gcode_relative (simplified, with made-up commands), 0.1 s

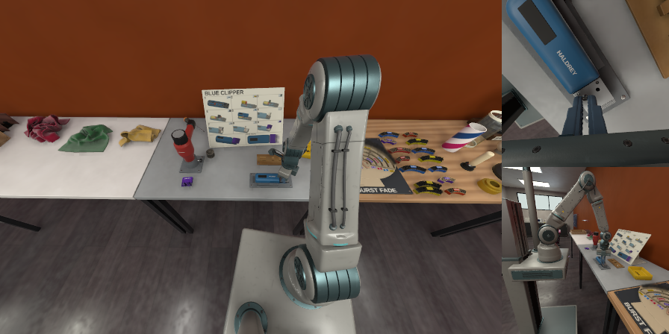R 449 71 40, 0 0 -100, 93 -36 0, 7. Base. Camera -4 162 730, 58 9 -81, 16 -99 0

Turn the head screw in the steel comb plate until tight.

G91 G1 X0.2 Y-0.3 Z0.0 A0.0 B0.0 C5.8 S16.7
